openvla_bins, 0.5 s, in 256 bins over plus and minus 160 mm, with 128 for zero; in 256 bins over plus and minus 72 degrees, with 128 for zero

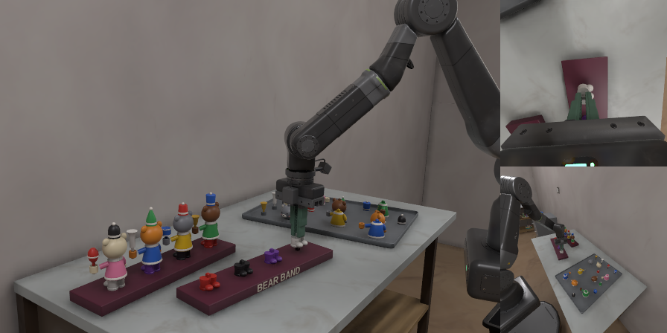R 114 155 1138, -2 98 21, 72 16 -68, 7. Base. Camera 458, 2 -98 -21

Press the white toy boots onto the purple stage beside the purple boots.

129 129 129 128 128 128 0 128 128 128
